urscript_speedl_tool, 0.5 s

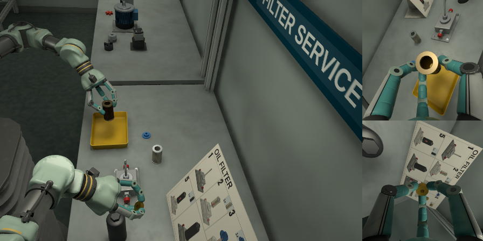R -48 692 395, 72 67 14, 68 -73 0, 20, tips 0 -18 145, 16 9 145, -16 8 145. L -202 744 847, 59 70 -40, -55 -1 -83, 28, tips 0 44 147, 9 -6 146, -10 -6 146. Base. Camera 931, 7 68 73, 100 -10 0

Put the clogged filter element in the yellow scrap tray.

speedl(in_tool([0.000, 0.000, 0.001, 0.00, 0.00, 0.00]), a=5) # right
rq_move(246) # right
set_thumb([0.000, 0.000, 0.000]) # right
set_index([0.000, 0.000, 0.000]) # right
set_middle([0.000, 0.000, 0.000]) # right
speedl(in_tool([-0.154, -0.021, 0.115, 0.08, -0.04, -0.06]), a=5) # left
rq_move(231) # left
set_thumb([0.000, 0.000, 0.000]) # left
set_index([0.000, 0.000, 0.000]) # left
set_middle([0.000, 0.000, 0.000]) # left
set_base([0.000, 0.000, 0.000])
